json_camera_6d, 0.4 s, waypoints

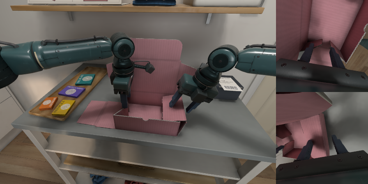R 155 53 476, -31 67 67, 94 32 12, 58. L -45 28 500, 1 76 65, -13 65 -75, 48. Base. Head 8 36. Camera 1216, 0 -81 -59
{"right": {"position": [0.155, 0.053, 0.476], "rotation": [0.136, -0.670, 0.730, 0.941, 0.318, 0.117], "gripper": 0.058}, "left": {"position": [-0.045, 0.028, 0.500], "rotation": [0.991, 0.083, -0.104, -0.133, 0.648, -0.750], "gripper": 0.048}, "base": [0.000, 0.000, 0.000], "head": [0.139, 0.629]}

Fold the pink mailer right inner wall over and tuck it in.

{"right": {"position": [0.159, 0.074, 0.500], "rotation": [0.125, -0.811, 0.572, 0.991, 0.124, -0.041], "gripper": 0.048}, "left": {"position": [-0.046, 0.038, 0.507], "rotation": [0.991, 0.085, -0.107, -0.137, 0.629, -0.766], "gripper": 0.048}, "base": [0.000, 0.000, 0.000], "head": [0.140, 0.630]}
